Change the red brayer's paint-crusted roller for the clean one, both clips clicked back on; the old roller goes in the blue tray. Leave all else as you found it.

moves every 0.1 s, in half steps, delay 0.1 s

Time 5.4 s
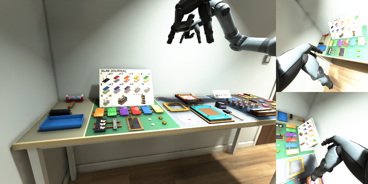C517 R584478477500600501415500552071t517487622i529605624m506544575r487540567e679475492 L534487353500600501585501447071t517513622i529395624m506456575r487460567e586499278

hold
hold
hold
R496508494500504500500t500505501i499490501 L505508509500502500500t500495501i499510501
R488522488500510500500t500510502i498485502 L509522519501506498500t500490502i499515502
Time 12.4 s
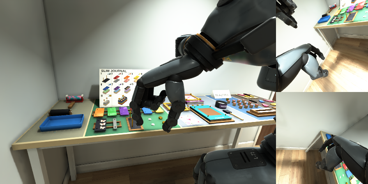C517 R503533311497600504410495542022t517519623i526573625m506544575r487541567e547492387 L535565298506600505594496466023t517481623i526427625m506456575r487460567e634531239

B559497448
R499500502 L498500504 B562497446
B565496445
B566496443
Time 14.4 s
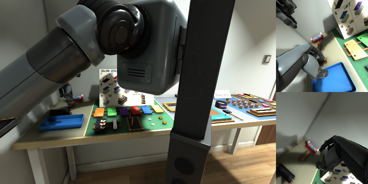C517 R391534450501600505469496595022t517519623i526573625m506544575r487541567e477492470 L403565418508600499540496408023t517481623i526427625m506456575r487460567e427531305

B528499478
R501498498 B522499485
B517499489
R502496495 L502496495 B511499492
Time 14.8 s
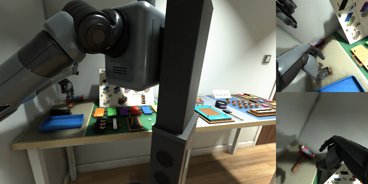C517 R387534465501600505476496597022t517519623i526573625m506544575r487541567e474492480 L397565432508600498533495406023t517481623i526427625m506456575r487460567e412531320

R502498496 B505499496
hold
hold
hold
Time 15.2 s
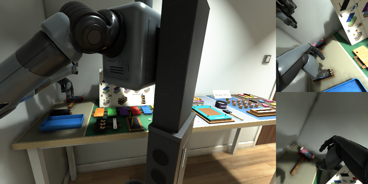C517 R386533467501600505477495597022t517519623i526573625m506544575r487541567e472492482 L396565434508600498532496406023t517481623i526427625m506456575r487460567e408531323

hold
hold
hold
hold
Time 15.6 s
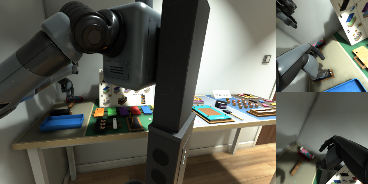C517 R386534467501600505477495597022t517519623i526573625m506544575r487541567e473492482 L396565434508600498532496405023t517481623i526427625m506456575r487460567e408531323

hold
hold
R500502500i500499500 L497500501
R503512503502500505500t500506500i499493500 L488496503503502499500
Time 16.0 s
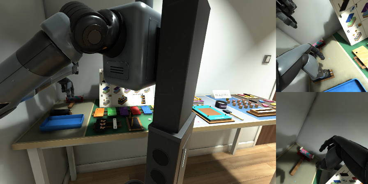C517 R387533467501600505477495597022t517519623i526573625m506544575r487541567e473492482 L396565434508600498532496405023t517481623i526427625m506456575r487460567e408531323

R507528510504502511500t500511500i499488500 L476492509506504496500
R514552519506504520500t500511500i499489500 L458484521511504496500
R517572527510504528500t500506500 L443476536515506496500
R519586530511502531500 L442470553519506495500
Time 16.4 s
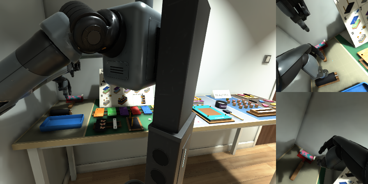C517 R388542470490599509480489597007t517529623i525562625m506544575r487541567e476496485 L389562438510599504529501404023t517481623i526427625m506456575r487460567e407530324

R519590530512502533500t500499500i500498499e547544523 L445468566521504496500
R521592531513502534500t501508498i499490497m500500499r500500499e545542517 L453470573520502500500
R519590530513500534500t500501500i500501500m500500501r500499500e542546509 L458476576520500500500
R520590529514498532500t501506498i500495498m500500499r500500499e538546503 L460484581522498501500
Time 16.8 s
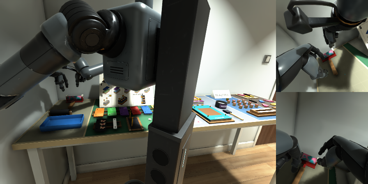C517 R392564478463591519486474596000t517534623i524555623m506544574r487540566e489509490 L377555456513597520526516405023t517481623i526427625m506456575r487460567e403528338

R518580528513498530500t499499501i500505501m500500501r500500501e529540498 L462494582521496503500
R514560519508498521500i500503501 L461510579520494504500
R507534510505500513500 L461526575520490504500
R503516503504500506500 L461542568520488504500
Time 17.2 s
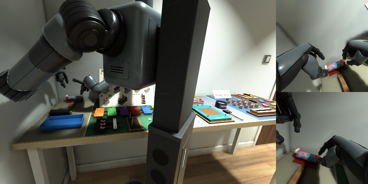C517 R395577482448582525490466593002t517533623i525559625m506544575r487540567e494516489 L368557474511593535530531410023t517481623i526427625m506456575r487460567e404528353

L465554561517486505500
L469564552516484509500
L475562542513486510500
L484550528508488506500
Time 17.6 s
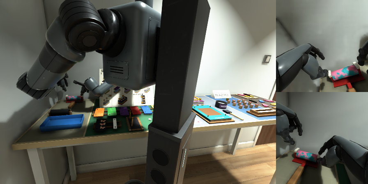C517 R395578482448581525490465593002t516533624i525560625m506544575r487540567e494517489 L360569486503589546537542417023t517481623i526427625m506456575r487460567e410530365

L488532517505492504500
L495516507503496503500
hold
hold
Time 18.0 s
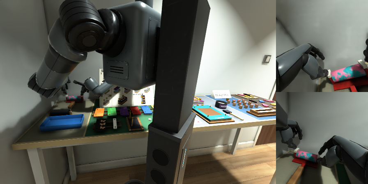C517 R395578482448581525490465593002t516533624i525560625m506544575r487540567e494517489 L359573488499587548540545420023t517481623i526427625m506456575r487460567e412531369

L500500500
hold
L500502500
L501508498
L501518498
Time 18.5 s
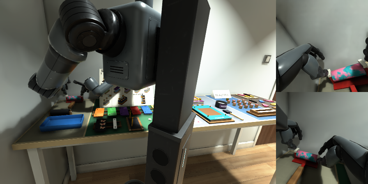C517 R395578482448581525490465593002t516533624i525560625m506544575r487540567e494517489 L359574488499587548540545420023t517481623i526427625m506456575r487460567e412531369

L502532496500498500500
L502540496
L502540496500498500500
L501530498
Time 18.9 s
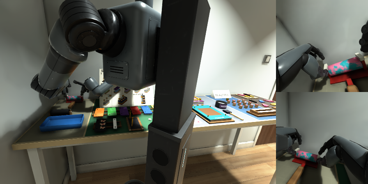C517 R395578482448581525490465593002t516533624i525560625m506544575r487540567e494517489 L359582488499587548541545420023t517481623i526427625m506456575r487460567e414532371

L501522498
L500514500
L500508500
hold
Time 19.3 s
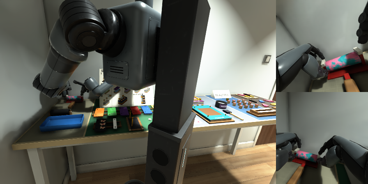C517 R395578482448581525490465593002t516533624i525560625m506544575r487540567e494517489 L359586487499587549541545420023t517481623i526427625m506456575r487460567e414531372

hold
Lt500498500i500503500
Lt500495500i499505500
Li499505500
Lt500496500i499505500
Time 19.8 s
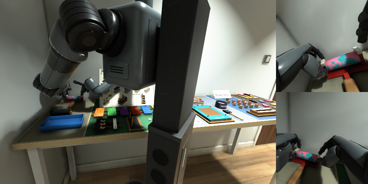C517 R395578482448581525490465593002t516533624i525560625m506544575r487540567e494517489 L359586487499587548541545420018t516478623i525431625m506456575r487460567e414531372

Lt500496500i499505500
Lt500496500i500501500
Lt501499500i500503499
Lt501495499i499507498m500500499r500500499
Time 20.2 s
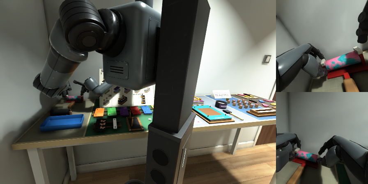C517 R395578482448581525490465593002t516533624i525560625m506544575r487540567e494517489 L359586487499587548541545420015t516476624i525432625m506456575r487460567e414531372

Lt501490498i499512497m500500497r500500497
Lt502487497i499514496
Lm500500497r500500497
Lt502486497i499513496m500500497r500500497
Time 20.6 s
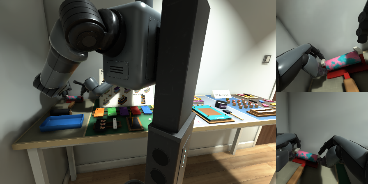C517 R395578482448581525490465593002t516533624i525560625m506544575r487540567e494517489 L359586487499588548541544420013t516475623i525435625m506456572r487460564e414531372

Lm500500497r500500497
L502498496m500500497r500500497
L502500490m500500497r500500497
L505500483
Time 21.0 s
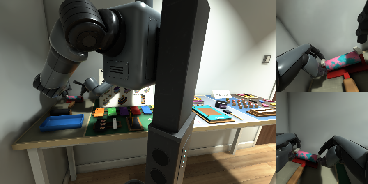C517 R395578482448581525490465593002t516533624i525560625m506544575r487540567e494517489 L359586487499588548541544420013t516475623i525434625m506456568r487460560e414532371

L507500475i499514496m500500497r500499497
L507500470
L506500472
L504500480t501488497m500499498r500499499
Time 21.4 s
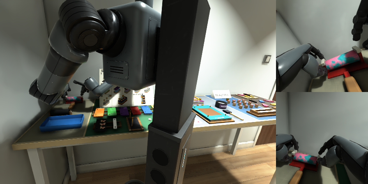C517 R395578482448581525490465593002t516533624i525560625m506544575r487540567e494517489 L360586481499588548541544420013t517474623i525434625m506456565r487459557e415536364

L503500488
L502500495
Lt500491498i499511497r500499500
Lt500497499i500504499r500499500
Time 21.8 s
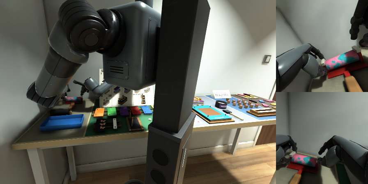C517 R395578482448581525490465593002t516533624i525560625m506544575r487540567e494517489 L361586479498588548541544420013t517474623i525434625m506455563r487458557e415537362

Lt500501500i500499500m500500501r500501500
Lt500501500i500499500r500501500
Lt500502500i500498500
Lt500502500i500498500
Lt500506500i500494500m500501501r500500502
Lt500505500m500501505r500501505
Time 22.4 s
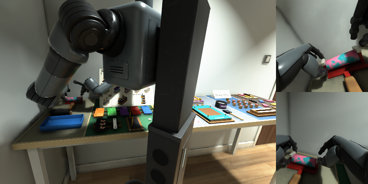C517 R395578482448581525490465593002t516533624i525560625m506544575r487540567e494517489 L361586479499588548541545420018t517477623i525431625m506455564r487458557e415537362

Lt500502500m500500506r500501505
Li500499499m500500506r500501506
Lm500500506r500500505
L502496501495500498500i500501500r500500504
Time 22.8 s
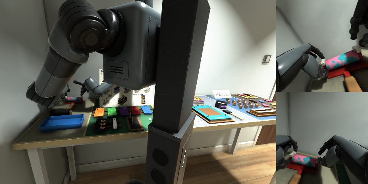C517 R395578482448581525490465593002t516533624i525560625m506544575r487540567e494517489 L361586479499587548541545420023t517480623i526426625m506456571r487460563e415537362

L501494503486498496500m500500503
L500490504478498495500
L498488504470498493500r500500501
L498486505468496493500
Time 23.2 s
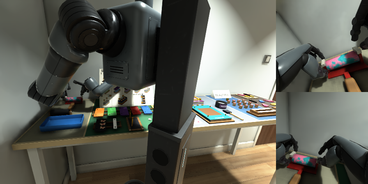C517 R395578482448581525490465593002t516533624i525560625m506544575r487540567e494517489 L361585479501593537543533416022t517480623i526427625m506456575r487460566e414535366

L498486505468496493500
L498488504466496492500
L498488504468496493500
L498490504476498496500
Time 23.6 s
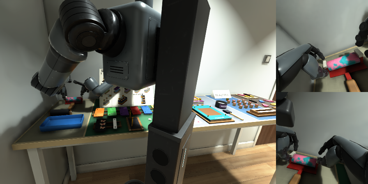C517 R395578482448581526490465593002t516533624i525560625m506544575r487540567e494517489 L361583480506599516546512412022t517480623i526427625m506456575r487460567e413529373

L500492504482498496500
hold
L500498500
hold
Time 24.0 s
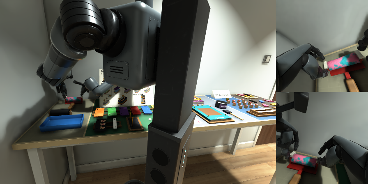C517 R395578482448581525490465593002t516533624i525560625m506544575r487540567e494517489 L361581480509600502548498412022t517480623i526427625m506456575r487460567e413522381

hold
R490504498502496496500
R477508497502492490500 L500498500
R456510492505488483500 L497496501500498496500
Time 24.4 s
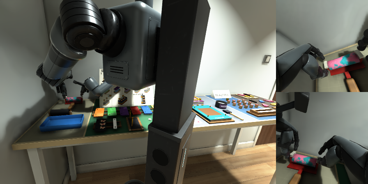C517 R394579482449582525488464593002t516533624i525560625m506544575r487540567e492516488 L361581480509600502548498412022t517480623i526427625m506456575r487460567e413522380

R438512488508484477500 L497494501502496490500
R432516490506482476500e445488467 L497496501505494485500
R438520492507484479500e448490464 L495502502505494485500
R457524499506490485500 L499512502504496491500
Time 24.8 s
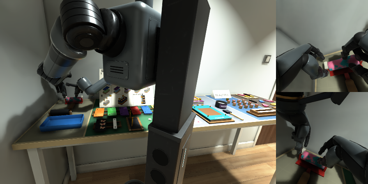C517 R381582481460589524471463588002t516533624i525560625m506544575r487540567e481515481 L360581480517598505550496414022t517480623i526427625m506456575r487460567e413520383

R480530500503494493500 L502522501
R494532499 L500520500
R500530500 L500510500500500500500
R502534501499500497500 L500508500
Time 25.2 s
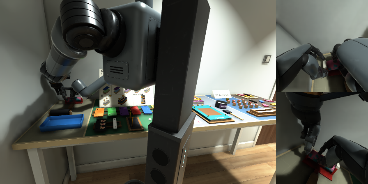C517 R376587480463589525466462586003t516534623i525561625m506544575r487540567e478517477 L361584480519598506551496414022t517480623i526427625m506456575r487460567e414519385

R501538503t500498500 L497508503
Rt500497501i500496499
R500536504t500496501i500495499
Rt500499500i500493498r500500499
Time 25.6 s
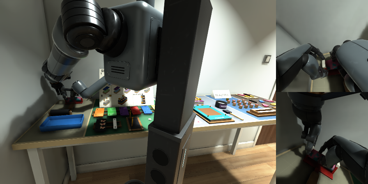C517 R376588480462589526466460585005t517533623i525565626m506544575r487540567e478518476 L361584480519598507551496414022t517480623i526427625m506456575r487460567e414519385

Rt500505498i499490497m500500498r500500498
Rm500500497r500500497
Ri499490498
Rt500505499 L494506504i500502500
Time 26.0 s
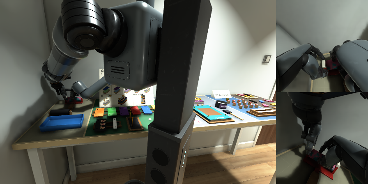C517 R376588480462589526466460585004t518534623i525565625m506544574r487540565e478518476 L361584480519598506551496414022t517480623i526427625m506456575r487460567e414519385

L493510506t501490499i499511498m500500499r500500499
L495510507499500497500t500498500i500503500m500500501r500501500
L495508507t500494500i499506500m500500501r500501500
Lt499492501i499508501m500500501r500500501
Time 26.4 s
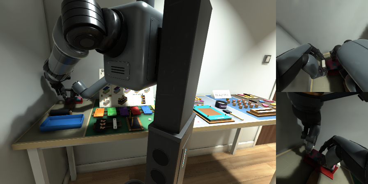C517 R376588480462589526466460585004t518534623i525566625m506544572r487540564e478518476 L361585480520598506551495414015t517476623i525433625m506456575r487460566e415517388

Lt500490500i500505500
Lt501498499i500503499
Lt502485495i499516493m500500498r500500498
Lt504472489i498530486m500500497r500500497
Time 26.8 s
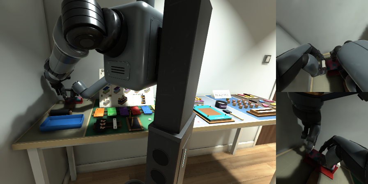C517 R376588480462589526466460585004t518534623i525566625m506544572r487540564e478518476 L361585480520598506551495414012t517474624i525436625m506456575r487460567e415517388

L494506504t505464484i497536480
Li497534481m500500497r500500497
L494502504t506464484i497535481m500500497r500500497
L494498504m500500497r500500497
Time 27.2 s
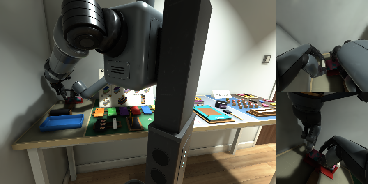C517 R376588480462589526466460585004t518534623i525566625m506544572r487540564e478518476 L361585481520598506551495414009t515472623i525438624m506456572r487460564e415517388

L492494503m500500497r500500497
L492490503
L494484504m500500497r500500497
L493478506
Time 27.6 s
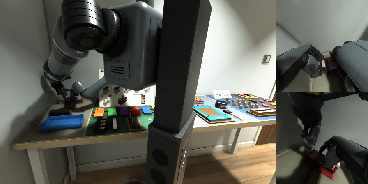C517 R376588480462589526466460586004t518534623i525566625m506544572r487540564e478518476 L361584481520598506551495414008t514471623i525438625m506456568r487460560e414518386

L495482502t510465485m500500497r500499498
L496488505
L497492503t513466485i497535480m500500497r500499499
L495496502
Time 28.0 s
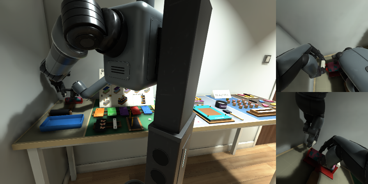C517 R376588480462589526466460586004t518535623i525566625m506544572r487540564e478518476 L361579481520598506551495414007t511470622i525438625m506456565r487459558e413519384

Lm500499499r500499499
hold
hold
Lt512465484r500499499
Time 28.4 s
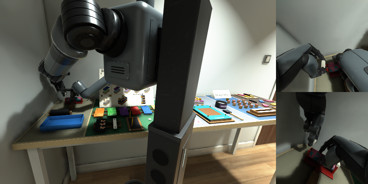C517 R376588480462589526466460586004t518535623i525566625m506544572r487540564e478518476 L361578480520598506551495414008t512471623i525438625m506455564r487458557e412519383

Lt512467486i497533482
R500526504m500500499 Lt512474490i498527487m500500499
R500520504t500503499i499492498 Lt511478493i498523490
R500506504t500501500i500497500m500499500 Lt509481494i498521492
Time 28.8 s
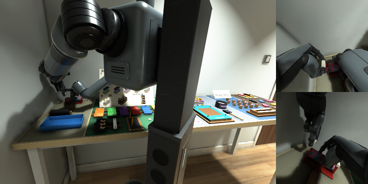C517 R376588480463589526466461586004t518534623i525566625m506544572r487540564e478517476 L361578480520598506551495414010t516472623i525438625m506455563r486457556e412519383

R503490503495498498500t500499500i500501500m500500501e504484517 Lt506482495i498518493
R512474503493496501500t500499500i500502500 L501502494t504484496i499517494
R524460500490492507500t500498500i500503500 L508500482t502485496i498516494
R541460501483490508500t500491501i501506500m500500501r500500501 L515498465t502485496i499515495
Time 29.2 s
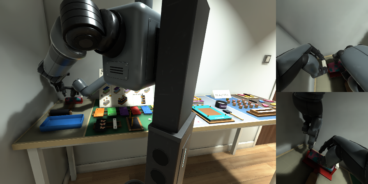C517 R378584480462590521464464586005t518533623i525567625m506544572r487540564e482513483 L360579480520598506551494414011t520474624i525437625m506455563r486457556e411522380

R554468506475492507500t500488501i501507500m500500502r500500502 L517498451t502486496i499514495
R559476515473500501500t499489500i500505499e566472553 L519502441500502500500t502486497e490540424
R555484520473508497500t499493500e555474539 L520504439t502487497i499513496e492536422
R539490521476516494500r500500501e533482523 L519510443
